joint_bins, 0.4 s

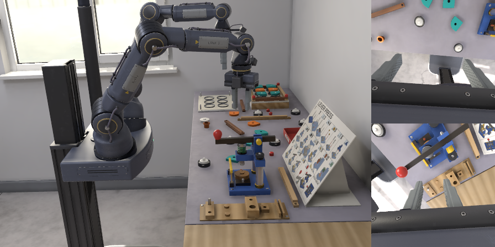R joints -8 34 9 71 -24 82 -41, 538 -166 336, 0 0 -100, 88 -48 0, 36. L joints -12 23 0 71 -20 91 12, 497 219 411, 0 0 -100, 0 -100 0, 110. Torso joints 579. Base. Camera 409 -1522 772, -5 94 -34, 100 4 -5

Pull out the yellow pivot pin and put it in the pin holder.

138 156 136 110 118 119 72 83 128 128 128 128 128 128 128 255 128 128 128 128
